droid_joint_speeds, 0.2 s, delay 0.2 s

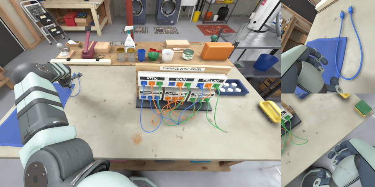R joints 164 47 12 90 47 -58 7, 461 -332 349, -19 80 -58, 58 -38 -72, 19, tips 14 17 91, 14 61 92, 5 36 62, -8 34 56. L joints 127 65 -8 60 34 -4 -2, 348 757 81, -1 0 -100, -10 -100 0, 19, tips 14 -17 90, 14 -62 91, 5 -36 63, -9 -34 55. Torso joints 827. Base. Head 31 49. Camera 121 42 677, 56 34 -75, 52 -86 0

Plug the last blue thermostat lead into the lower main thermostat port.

[0.01, 0.00, 0.00, 0.00, 0.00, 0.00, 0.00, 0.76, 0.000, 0.000, 0.000, 0.000, 0.000, 0.000, 0.000, 0.000, 0.000, 0.000, 0.000, 0.000, -0.54, -0.03, 0.26, -0.14, -0.18, 0.00, 0.18, 0.84, 0.001, -0.009, -0.005, 0.001, 0.005, -0.005, 0.000, 0.000, 0.000, 0.000, 0.000, 0.000, 0.000, 0.000, 0.000, 0.00, 0.00, 0.00]
